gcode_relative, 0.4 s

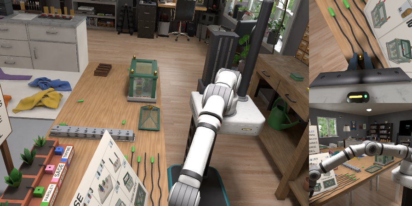R 845 -344 19, 46 -21 -86, -43 -90 0, 17. Base. Camera 1162 -420 733, -86 5 -50, 2 100 8

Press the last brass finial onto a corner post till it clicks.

G91 G1 X-2.2 Y0.0 Z18.7 A0.0 B0.0 C-0.3 S7.7
